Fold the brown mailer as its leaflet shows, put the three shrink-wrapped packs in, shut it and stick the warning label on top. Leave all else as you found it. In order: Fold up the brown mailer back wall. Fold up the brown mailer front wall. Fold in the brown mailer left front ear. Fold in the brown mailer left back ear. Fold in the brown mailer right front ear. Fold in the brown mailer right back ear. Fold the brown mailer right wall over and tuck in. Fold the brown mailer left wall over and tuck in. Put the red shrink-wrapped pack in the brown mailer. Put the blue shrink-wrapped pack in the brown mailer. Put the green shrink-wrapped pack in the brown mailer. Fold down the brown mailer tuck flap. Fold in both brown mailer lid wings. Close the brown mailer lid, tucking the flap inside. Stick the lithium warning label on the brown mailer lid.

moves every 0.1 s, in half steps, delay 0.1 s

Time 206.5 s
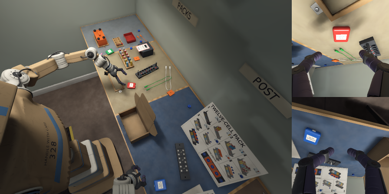C560 R499723258532590528436498577027t500479646i500522647e480650186 L468728420562579498503500600083t500550646i500450647e371670409

R423486564505434497500t500505500i500495500
R430486558505440497500t500505500i500495500
R437488552505448497500t500505500i500495500
R448490541503458497500t500505500i500495500
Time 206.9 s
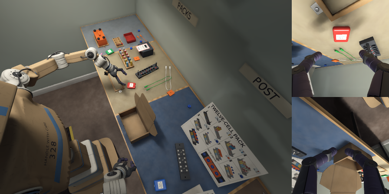C560 R482720273517588544408499538015t500485646i500517647e481652190 L468728420562579498502500600083t500550646i500450647e371670409

R462492530503470497500t500505500i500495500
R477494516502484500500t500505500i500495500
Rt500505500i500494500
Rt500504500i500494500
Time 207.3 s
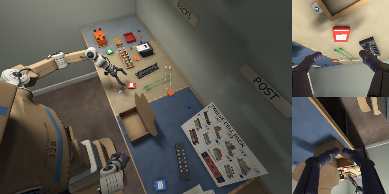C560 R474719280508587548401500516003t500491646i500511647e483653195 L468728420562579498502500600083t500550646i500450647e371670409

Rt500501499i500498499
Rt500506497i500492496
Rt500505498i500493497
R498498499 L506510499500502500500t500494500i500505500
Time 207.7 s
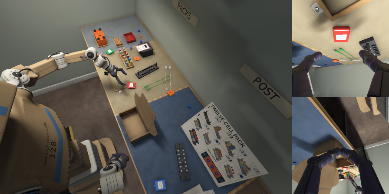C560 R474719280507587548401500515000t500494646i500507646e483653195 L468728420562579498502500600083t500550646i500450647e371670409

Ri500494498 L520532499500504500500
L533552498500506500500i500505500
L534562498502508500500i500505500
L531560499i500502500
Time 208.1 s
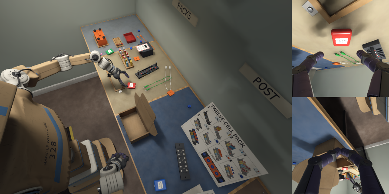C560 R474719280507587548401500516000t500495646i500507647e483653195 L473737420561579496506501600072t500544646i500455647e377671406

Rt500503499i500495498 L522556497t500498500i500508500
L512546497t500500499i500499500
L501532498t500501500i500498500
Rt500503498 L498516499t500501500
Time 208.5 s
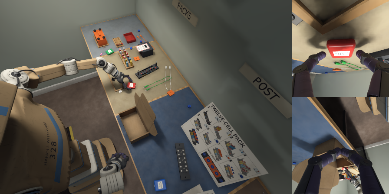C560 R474719280507587548401500516000t500494646i500507647e483653195 L478749420561579495508500600068t500544646i500459647e388674400

hold
L497498497500500500500
L497496497
hold
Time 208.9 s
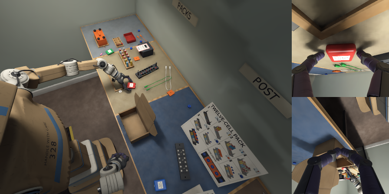C560 R474719280507587548401500516000t500494646i500507647e483653195 L477750420561579495508500600071t500544646i500457647e389674399

hold
Ri500496498
hold
Rt500502499 L497496495
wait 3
